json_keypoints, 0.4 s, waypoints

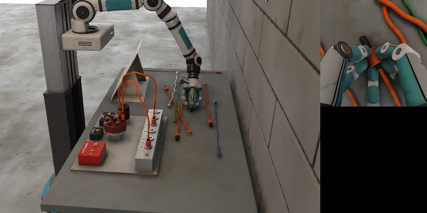R 637 -50 12, 0 -56 -83, 0 83 -56, 24, tips 0 -21 147, 18 -6 147, 13 15 146, -12 15 147, -17 -5 147. Base. Camera 631 -1819 832, -9 90 -42, 100 10 0
{"arm": {"points": [637.5, 16.7, 111.4, 637.1, -68.3, 24.0, 637.2, -31.7, -0.6], "thumb": [0.0, -21.1, 147.5], "index": [17.5, -5.8, 147.1], "middle": [12.6, 15.5, 146.5], "ring": [-11.7, 15.0, 146.7], "little": [-17.4, -5.4, 146.9]}, "base": [0.0, 0.0, 0.000]}

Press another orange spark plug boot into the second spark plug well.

{"arm": {"points": [637.5, 17.0, 110.5, 637.1, -61.4, 18.5, 637.2, -38.0, 2.9], "thumb": [0.0, -15.3, 145.2], "index": [12.1, -3.8, 144.9], "middle": [8.5, 12.4, 144.9], "ring": [-9.3, 12.6, 144.9], "little": [-11.8, -3.7, 145.1]}, "base": [0.1, 0.5, 0.000]}
